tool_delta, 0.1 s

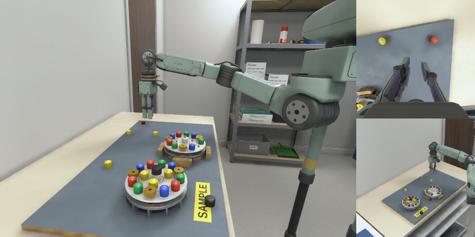R -128 226 833, 0 100 -1, 29 1 96, 28. Base. Camera 315, 1 28 96, 100 -2 0

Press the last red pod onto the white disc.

R536531511499501510500 B500500500
